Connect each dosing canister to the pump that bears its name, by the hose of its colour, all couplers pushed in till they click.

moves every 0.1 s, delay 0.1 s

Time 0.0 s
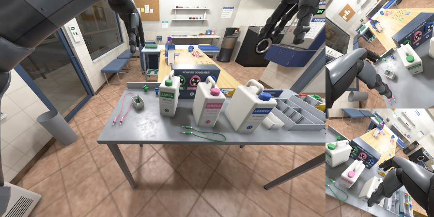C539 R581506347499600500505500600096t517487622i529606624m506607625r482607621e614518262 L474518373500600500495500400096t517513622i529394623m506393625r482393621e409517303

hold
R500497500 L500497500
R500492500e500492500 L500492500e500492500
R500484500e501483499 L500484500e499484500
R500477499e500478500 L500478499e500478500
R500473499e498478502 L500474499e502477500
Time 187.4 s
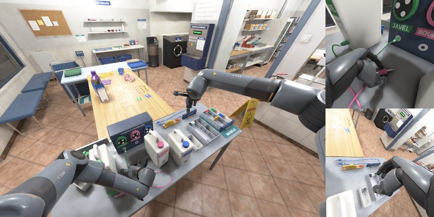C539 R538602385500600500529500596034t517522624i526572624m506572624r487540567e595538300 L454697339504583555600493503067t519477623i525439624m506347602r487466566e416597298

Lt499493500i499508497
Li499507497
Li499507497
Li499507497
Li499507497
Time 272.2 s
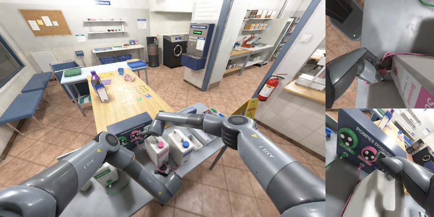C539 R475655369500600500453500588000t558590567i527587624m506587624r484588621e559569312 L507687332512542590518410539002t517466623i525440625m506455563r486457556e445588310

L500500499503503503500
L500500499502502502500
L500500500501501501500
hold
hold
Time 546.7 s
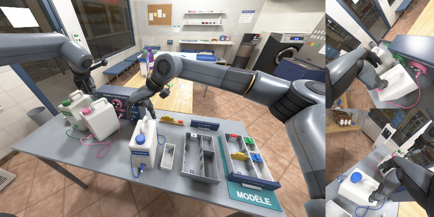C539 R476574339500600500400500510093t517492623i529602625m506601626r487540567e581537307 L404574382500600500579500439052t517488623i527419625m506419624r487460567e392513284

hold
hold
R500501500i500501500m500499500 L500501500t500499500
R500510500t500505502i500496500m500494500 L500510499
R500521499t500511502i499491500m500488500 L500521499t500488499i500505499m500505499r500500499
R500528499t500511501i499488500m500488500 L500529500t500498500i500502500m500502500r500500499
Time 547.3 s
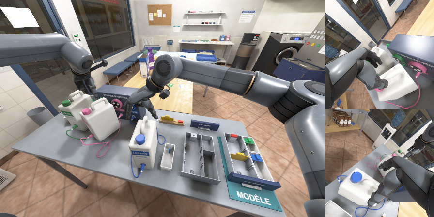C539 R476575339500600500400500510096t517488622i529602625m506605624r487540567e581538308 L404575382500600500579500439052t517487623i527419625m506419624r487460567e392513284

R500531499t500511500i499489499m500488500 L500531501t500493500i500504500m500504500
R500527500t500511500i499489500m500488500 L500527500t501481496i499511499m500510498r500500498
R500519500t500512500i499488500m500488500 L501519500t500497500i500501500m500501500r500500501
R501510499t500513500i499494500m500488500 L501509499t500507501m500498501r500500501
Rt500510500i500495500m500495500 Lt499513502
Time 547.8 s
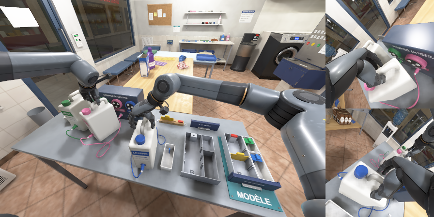C539 R476590338500600500400500510057t517509624i527581625m506583625r487540567e582545308 L404590382500600499579500439031t517474622i526427624m506426623r487460566e392517287

Rt500503500i500497500m500496500 L499500499t500508501
Rt500503500m500498500 Lt500502500
Rt500507499i500496499m500495499r500500499 L500500500t500495500i500502500m500503500
Rt500503500i500496500m500496500r500501500 Lt500493500i500504500m500505500
Rt500504500i500495500m500495500 Li500504500m500505500
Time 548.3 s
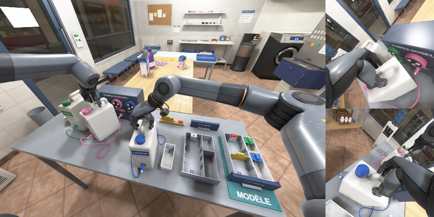C539 R476590338500600500400500510043t517517624i526577624m506577624r487540567e582545308 L404591382500600500579500439043t517483624i526424624m506424625r487460567e391517287

Rt500503500m500496500r500500501 Lt500495500i500504500m500505500
Rt500504500i500496500m500495500 Lt500496500i500504500m500505500
Rt500504500i500496500m500496500 Lt500496500i500504500m500505500
Rt500504500i500496500m500496500 Lt500496500i500504500m500505500
Rt500504500i500496500m500496500 Lt500496500i500504500m500505500
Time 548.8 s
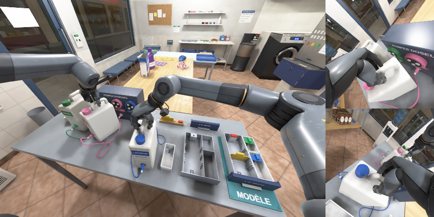C539 R476590338500600500400500510030t517523624i526569624m506569624r487540567e582545308 L404591382500600500579500439026t517474624i526431624m506433625r487460567e391517287

Rt500504500i500496500m500496500 Lt500496500i500504500m500505500
Rt500504500i500496500m500496500 Lt500495500i500504500m500505500
Rt500504500i500496500m500496500 Lt500495500i500504500m500505500
Rt500504500i500496500m500496500 Lt500500499i500504500m500505500
Rt500504500i500496500m500496500 Li500504501m500505500
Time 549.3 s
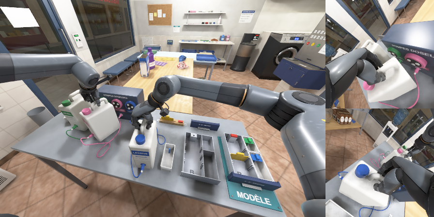C539 R476590338500600500400500510018t517529624i525563625m506563624r487540567e582545308 L404590382500600500579500439014t517469624i525437624m506441625r487460567e391517287

Rt500504500i500495500m500495500 Lt500501500i500504501m500505500
Rt500504500i500495500m500495500 Li500505500m500505500
Rt500504500i500495500m500495500 Li499507499m500505500
Rt500504500i500495500m500495500 Li499507500
Rt500504500i500495500m500495500 Lt500497499i500504500m500501499
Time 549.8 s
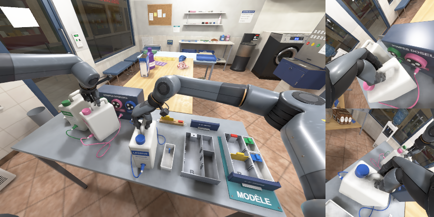C539 R476590338500600500400500510005t517535624i524556625m506556624r487540567e582545308 L404590382500600500579500439009t517471624i524444625m506447625r487460567e391517287

Rt500505500i500495500m500496500 Lt502479493i499508496m500509494r500500499
Rt501511497i500494498m500496498r500500499 Lt505462483i499516491m500517489r500500497
Rt503528487i499484493m500489493r500500497 Lt507453473i498522487m500523485
Rt507542473i498476486m500482487 Lt507456474m500521486r500500497
Rt507542472i498475486m500483488r500500497 Lt507459476i498522488r500500497
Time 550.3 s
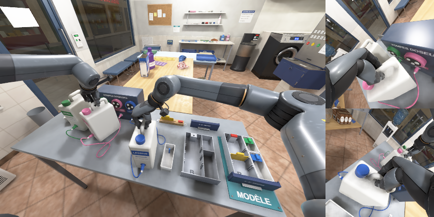C539 R476591338500600500400500510000t517540623i524554625m506548622r487540565e582545308 L405592381500600499579499439000t517461621i524448623m506452623r487460564e391517287

Ri498475487r500500497 Lt507463478r500500497
Rt507539475m500486491r500500497 L499494501501500500500r500500497
Rr500500497 Lr500500497
R497497500i498475486r500500497
L497494501r500499498
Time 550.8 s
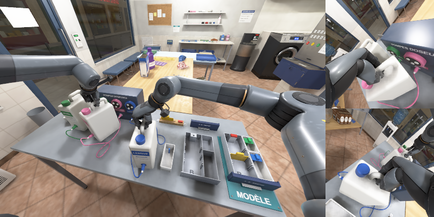C539 R476591338500600500401500510000t517542621i524553624m506546621r487540561e582545307 L405592381500600499580499440000t516461621i524449623m506453622r487460560e391517287

R497497500r500501497
L498494501
Li498522488m500518488r500499499
Rm500487492r500501499
L497494500
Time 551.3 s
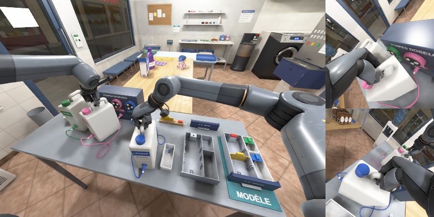C539 R476591338500600500400500510000t517542621i524552623m506546621r487541557e582545308 L405592381500600499580499439000t516461621i524448623m506453622r487458557e391517287

R497496501 L498493498500499500500
R496496501 L499493495
R495496500501501500500 L502492492501498500500
R495496500 L504492489501497500500
R495496499500501501500 L508492486501497500500
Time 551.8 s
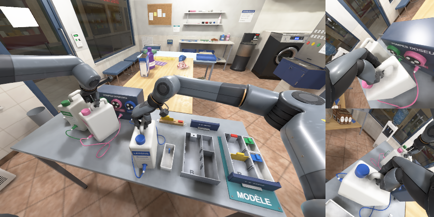C539 R476591338501600500401501510000t517543621i524552623m506546621r487542557e582544307 L406592378500600499581499442000t516461621i524448623m506453623r487458557e391516285

R495496499500502501500 L510491483501497500500
R495497498 L510492482500497500500t508463478i498524487m500520486r500499499
R495497498501502500500 L509493483500496500500
R494497499 L508493484500496500500
R494497499 L507493484500497500500
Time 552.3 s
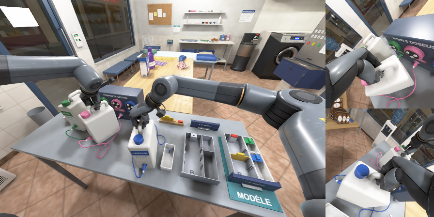C539 R473591338500600500401500513000t516543621i524552623m506546621r487542557e580543308 L410591371500600500584500446000t516460621i524449623m506453623r486457556e389516283

R495497499500501500500 L506494485500497501500
R496498499 L505494488500497501500e501495497
R497498499 L505494490500497500500e501495497
R498498499500501501500 L504495492
R498499500 L502496495
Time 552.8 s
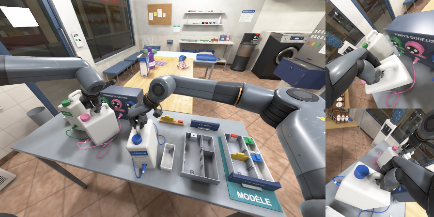C539 R472590338501600500401501514000t516543621i524552623m506546621r487542557e579543308 L413591366500600500587500450000t515460621i524450623m506453623r486457556e389514281

R498500500
R499500500501501500500
hold
hold
hold
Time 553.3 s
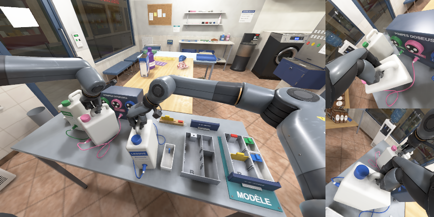C539 R472590337500600500401500515000t516543621i524552623m506546621r487542557e579543309 L413591366500600500587500450000t515460621i524450623m506453623r486457556e389514282

R499497502t508538475i498475486r500501500 L499494498
R499494502 L500491498
R499492502 L500489499
R499490500 L501487499
R500489499 L502485498t508461476i498521489
